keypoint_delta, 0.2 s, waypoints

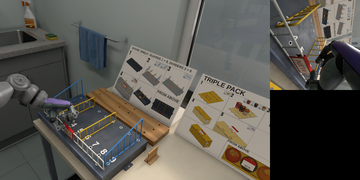R -208 524 547, 44 77 -46, 72 0 70, 7, tips 18 29 104, 18 66 105, 6 36 86, -8 31 78, -18 32 70. Base. Camera 1474, 4 53 85, 100 -8 0

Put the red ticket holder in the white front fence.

R500460500500500500500500500t500500500i500500500m500500500r500500501l500500501 B501500500
